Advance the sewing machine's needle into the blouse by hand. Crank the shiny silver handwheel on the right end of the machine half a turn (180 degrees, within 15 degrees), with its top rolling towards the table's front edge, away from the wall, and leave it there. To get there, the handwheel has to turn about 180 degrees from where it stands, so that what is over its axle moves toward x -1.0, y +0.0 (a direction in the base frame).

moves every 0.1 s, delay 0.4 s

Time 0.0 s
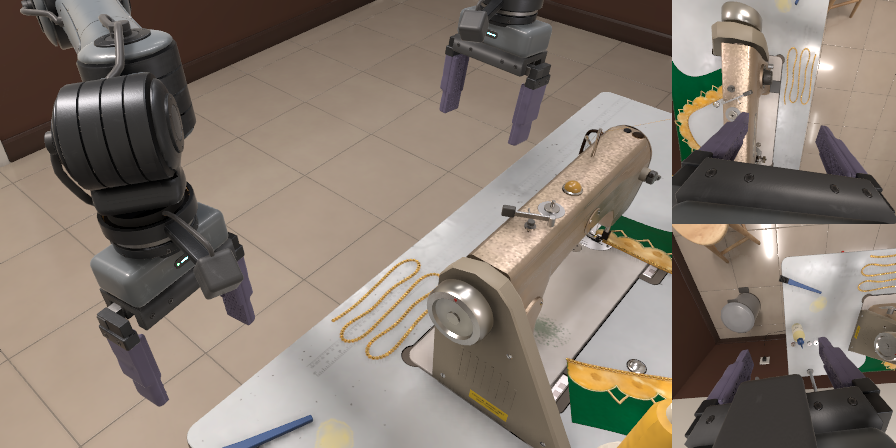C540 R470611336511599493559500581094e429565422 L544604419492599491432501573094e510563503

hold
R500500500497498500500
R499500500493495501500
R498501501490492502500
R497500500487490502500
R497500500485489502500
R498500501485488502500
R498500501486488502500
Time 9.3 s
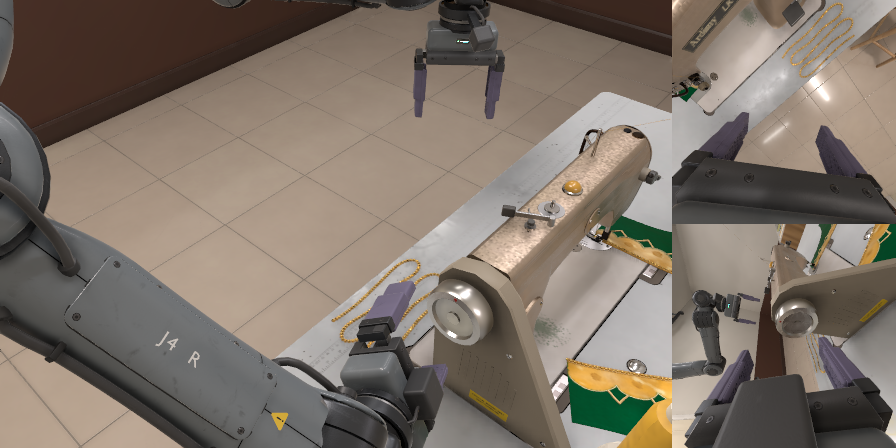C540 R521629359536521591536587466094e447551316 L543624458500599488400501507094e461583496

R514518513
R520518520
R522513522
R520507520
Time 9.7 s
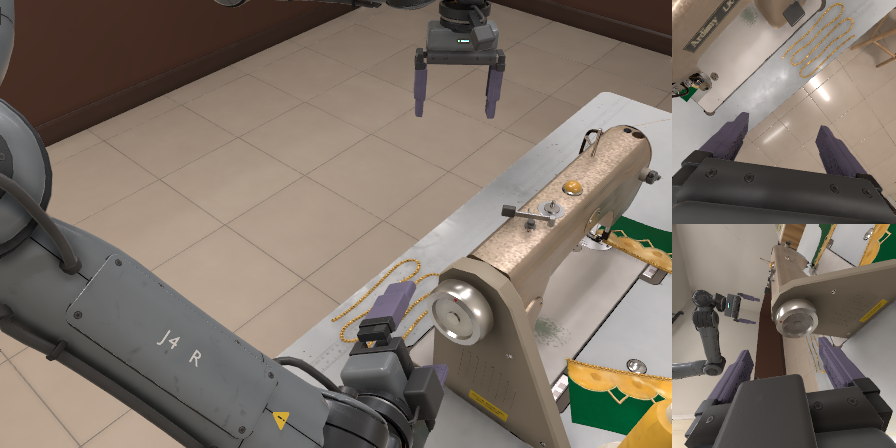C540 R522630359536521591536587466094e448550317 L543624458500599488400501507094e461583496

R517503517
R512501513
R508500509
R504500504
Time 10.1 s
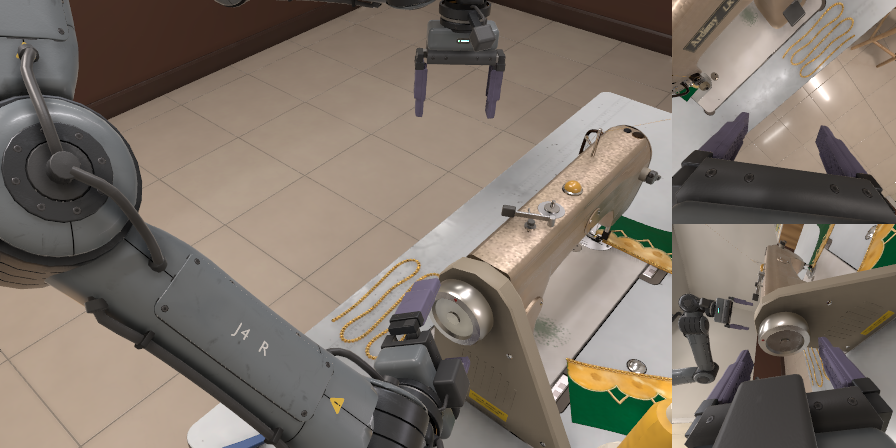C540 R529636367536520591537587466094e457556323 L543624458500599488400501507094e461583496

hold
R500500500
R500500500500500500460
R500500500500500500460
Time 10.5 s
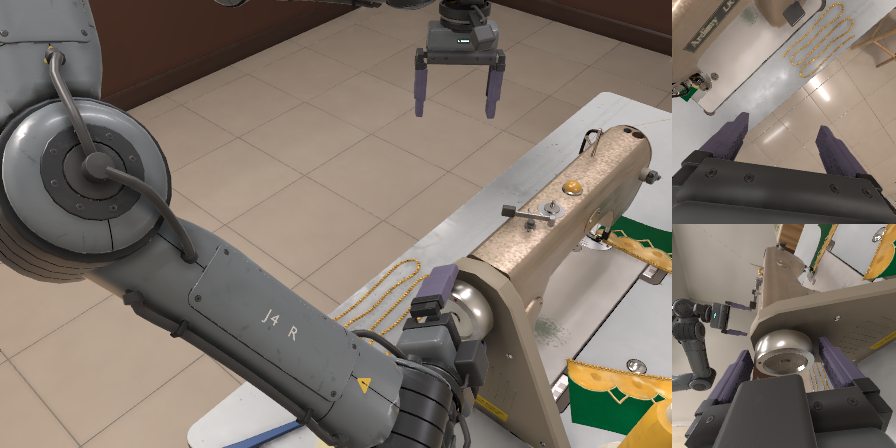C540 R535637373536520591537587466094e460559326 L543624458500599488400501507094e461583496

R500500500500500500460
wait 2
R500500500500500500460
R500500500500500500490
R500500500500500500490
R500500500500500499490
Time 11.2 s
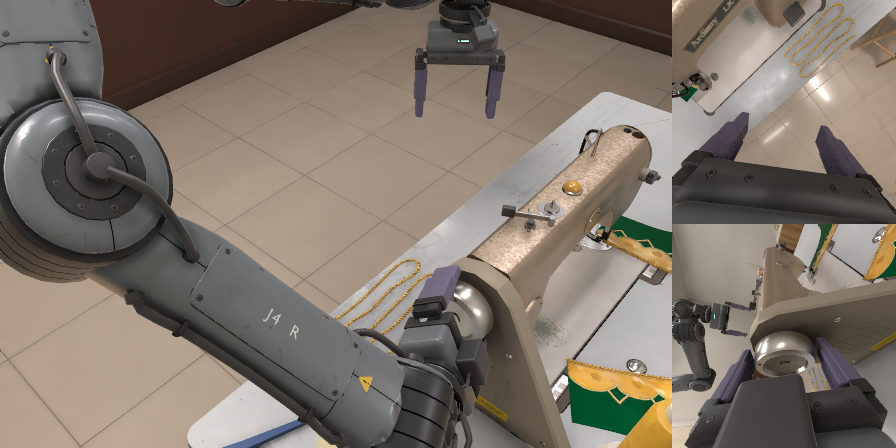C540 R535637373536521591537587466081e460559327 L543624458500599488400501507094e461583496

R500500500497500496500
R500500500493500492500
R500501500490500489500
R500501500488500487500
R500501500488500487500
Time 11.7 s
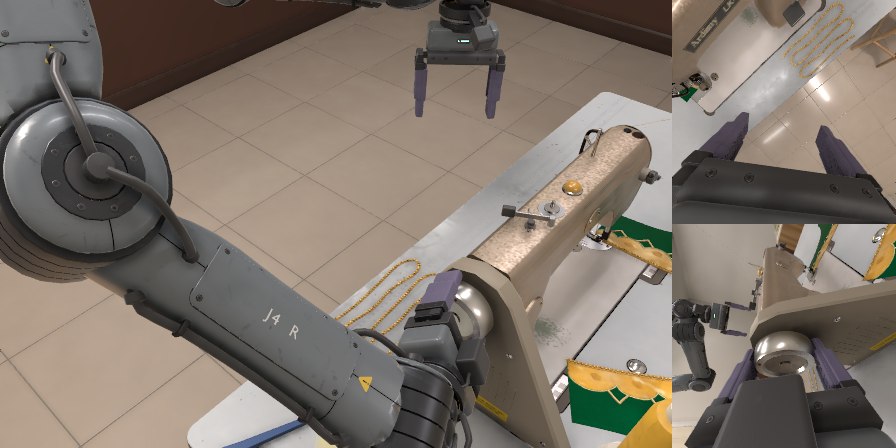C540 R535637373537521591537586465076e460559327 L543624458500599488400501507094e461583496

R500501500488500487500
R500501500488500486500
R500501500487500486500
R500501500487500486500
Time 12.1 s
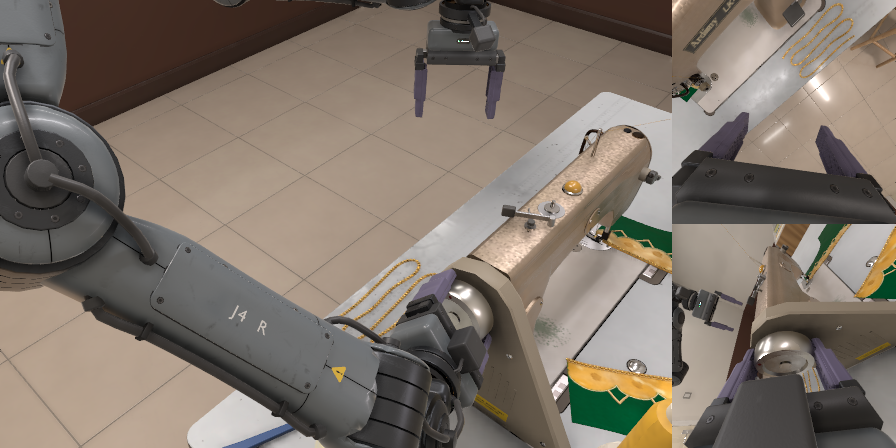C540 R536637373540528587549574454076e454557323 L543624458500599488400501507094e461583496

R500501500488500487500
R500501500488500487500
R500501499488500487500
R500501499488500487500
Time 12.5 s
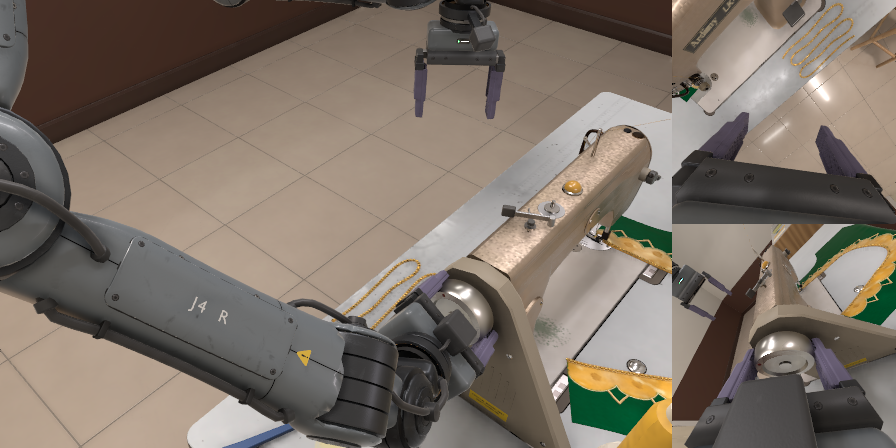C540 R536637373548536580564549441076e447555320 L543624458500599488400501507094e461583496

R500501499487500486500
R501501499487500486500
R501501499488500487500
R501501499488500487500
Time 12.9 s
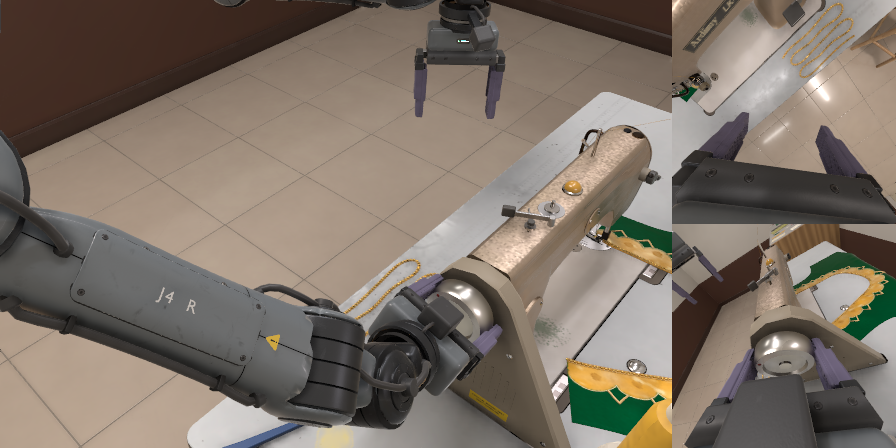C540 R536637373555540573571524434076e443554318 L543624458500599488400501507094e461583496

R501501499487500486500
R501501499487500486500
R501500499488500487500
R501500499488500487500
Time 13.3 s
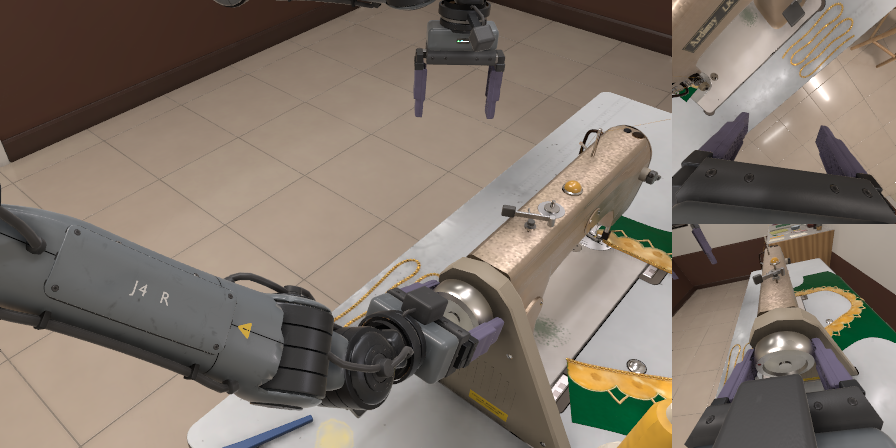C540 R536637373564541566573495432076e439553318 L543624458500599488400501507094e461583496

R501500499487500486500
R501500499487500486500
R501500499488500487500
R501500499488500487500e499505504
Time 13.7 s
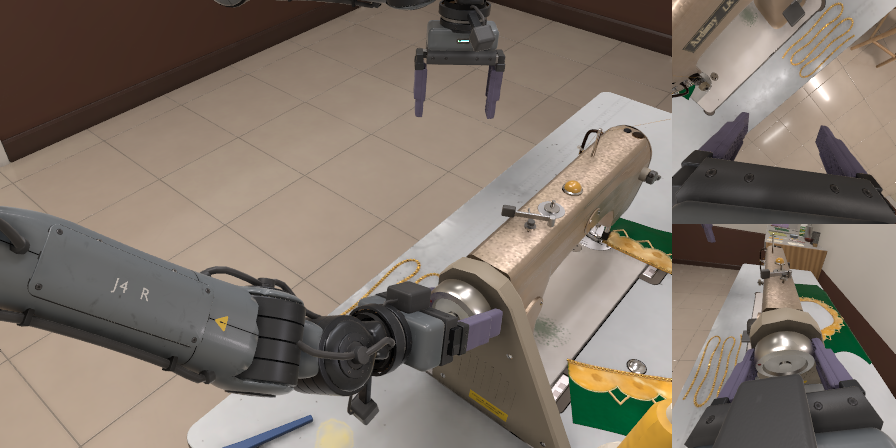C540 R536637372572539558569468436076e436553318 L543624458500599488400501507094e461583496

R501500499488500486500
R501500499488500486500
R501500499488500487500
R501500499488500487500
